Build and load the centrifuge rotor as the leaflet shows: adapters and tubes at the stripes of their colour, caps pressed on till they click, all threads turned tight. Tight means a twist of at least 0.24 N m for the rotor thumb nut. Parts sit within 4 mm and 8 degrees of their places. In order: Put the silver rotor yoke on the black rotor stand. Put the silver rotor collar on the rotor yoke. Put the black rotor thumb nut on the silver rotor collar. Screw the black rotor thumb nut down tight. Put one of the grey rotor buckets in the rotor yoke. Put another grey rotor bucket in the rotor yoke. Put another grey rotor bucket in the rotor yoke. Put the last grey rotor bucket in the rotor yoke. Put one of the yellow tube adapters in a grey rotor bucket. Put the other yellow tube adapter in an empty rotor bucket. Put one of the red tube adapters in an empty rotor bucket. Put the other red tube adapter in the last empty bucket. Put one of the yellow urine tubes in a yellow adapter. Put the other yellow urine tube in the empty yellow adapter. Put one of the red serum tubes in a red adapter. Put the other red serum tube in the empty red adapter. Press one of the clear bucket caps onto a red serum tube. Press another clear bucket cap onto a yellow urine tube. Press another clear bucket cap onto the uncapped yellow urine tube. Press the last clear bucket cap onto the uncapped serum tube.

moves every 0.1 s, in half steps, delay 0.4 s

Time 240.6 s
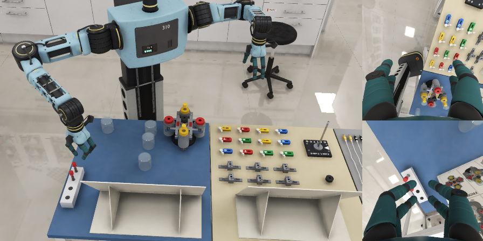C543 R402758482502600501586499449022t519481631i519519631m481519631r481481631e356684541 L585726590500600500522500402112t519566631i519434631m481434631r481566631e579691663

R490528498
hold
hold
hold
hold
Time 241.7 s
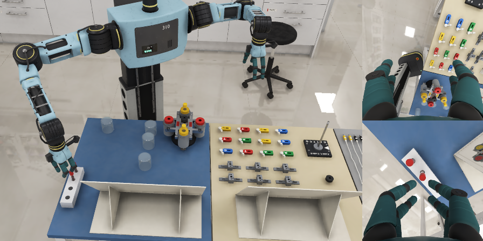C543 R390772475500600500576500435022t519481631i519519631m481519631r481481631e358684537 L585726589500600500522500402112t519566631i519434631m481434631r481566631e579691663

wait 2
R498512502
R497526504
R497538504502500500500
R497544504
R498540502
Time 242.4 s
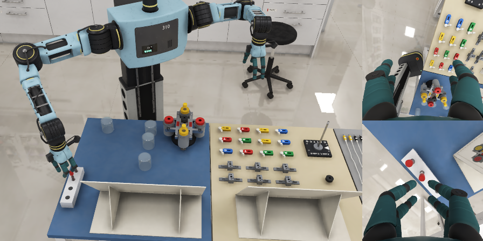C543 R391772475500600500576500435022t519481631i519519631m481519631r481481631e358684537 L585726590500600500522500402112t519566631i519434631m481434631r481566631e579691663

R498532502
R500520502
hold
hold
hold
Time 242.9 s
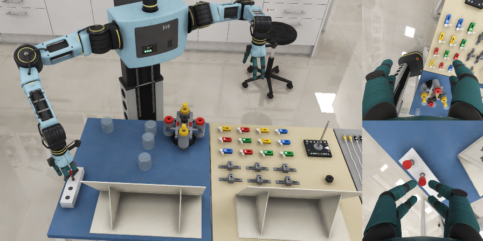C543 R390780475500600501576501435022t519481631i519519631m481519631r481481631e361684532 L585726589500600500522500402112t519566631i519434631m481434631r481566631e579691663

hold
Rt500505500i500496500m500495500r500505500
hold
Rt500505500m500495500r500505500
Rt500505500i500496500m500495500r500505500
Rt500503500i500496500m500495500r500505500
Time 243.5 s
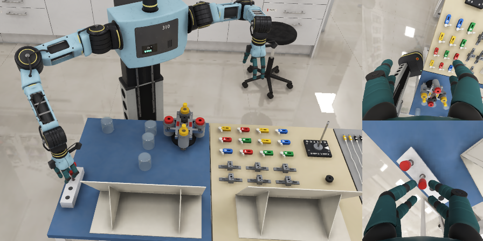C543 R390782475500600501576500435019t519483631i519517631m481517631r481482631e361684532 L585726589500600500522500402112t519566631i519434631m481434631r481566631e579691663

Rt500499500i500501500m500495500r500505500
Rm500495500r500505500
Rm500495500r500505500
Rm500495500r500505500
Rt500503499i500496499m500497499r500503499
